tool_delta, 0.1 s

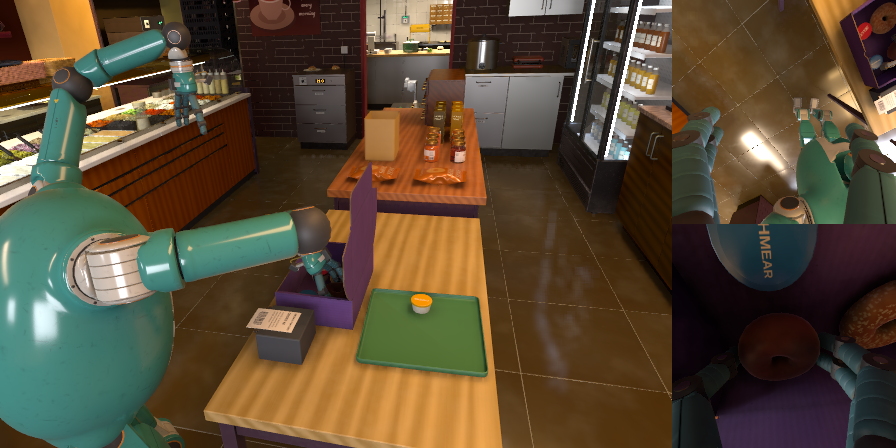R -25 699 1037, 49 87 -5, 22 -6 97, 74, tips 0 -51 145, 12 41 147, -12 40 146. L -423 284 1288, 0 100 0, 63 0 -78, 126, tips 0 75 145, 12 -74 147, -12 -74 147. Base. Camera 751, -2 43 90, 100 4 0

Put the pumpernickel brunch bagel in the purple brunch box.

R509499519499500500497t500502500i500499500m500498500 L500499500 B500500500
